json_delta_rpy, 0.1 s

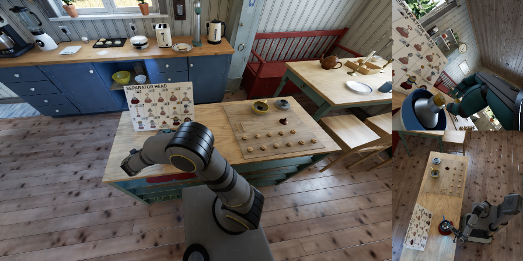R 404 231 192, 49 -43 -76, 61 -46 65, 21, tips 12 22 104, 18 57 105, 4 57 105. Base. Head -8 52. Camera 13 149 725, 61 -9 -79, -15 -99 0

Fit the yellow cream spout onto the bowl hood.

{"arm": {"position": {"x": 11.7, "y": -19.7, "z": -1.5}, "rotation": {"roll": 0.2, "pitch": 0.1, "yaw": 0.0}}}
